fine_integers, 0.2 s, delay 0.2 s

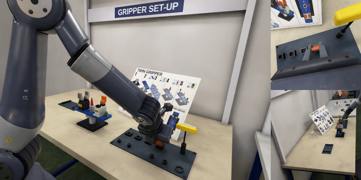R 450 -242 34, 62 -1 -79, 0 -100 0, 22. Base. Camera -42 -423 373, 82 51 -26, 54 -84 5
44959,-24207,3397,29636,-56,10278,2177,0,0,0

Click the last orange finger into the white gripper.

44944,-24045,4344,29640,-57,10277,36,0,-1,0
